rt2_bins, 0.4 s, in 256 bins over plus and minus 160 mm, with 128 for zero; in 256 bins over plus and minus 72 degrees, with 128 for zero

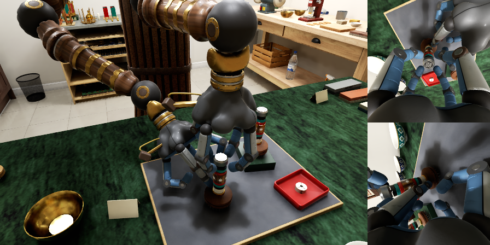R 831 229 65, 53 59 -62, -80 11 -58, 15, tips 0 0 179, 35 0 132, 0 34 132, -34 0 132. L 854 253 164, 0 0 -100, -66 -75 0, 45, tips 0 33 179, 32 0 179, 0 -32 178, -32 0 179. Base. Camera 1256 190 527, -83 -4 -55, -2 100 -3

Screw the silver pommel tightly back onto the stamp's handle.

0 128 129 122 128 128 128 236 128 127 129 128 128 128 128 128 128 128 128 128 128 128 128 128 128 202 206 128 123 128 123 128 128 128 132 128 133 128 128 128 128 128
